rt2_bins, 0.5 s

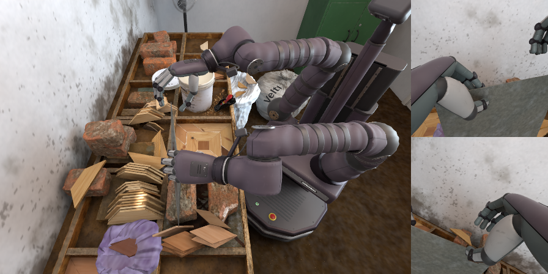R 582 -317 463, 53 -7 -84, 68 -56 47, 46, tips 15 11 139, 21 73 140, 4 72 140, -12 73 136, -27 76 121. L 672 -202 397, -4 -70 -72, -74 50 -45, 0, tips 16 -35 139, 21 -46 141, 4 -45 139, -12 -43 135, -27 -44 120. Camera 845 85 892, -44 -45 -78, -71 71 0

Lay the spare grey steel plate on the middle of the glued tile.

0 134 125 88 135 129 126 186 128 134 128 128 122 128 128 122 128 128 119 128 128 120 128 128 128 128 128 128 128 255 128 128 128 128 128 128 128 128 128 128 128 128 128 128 128
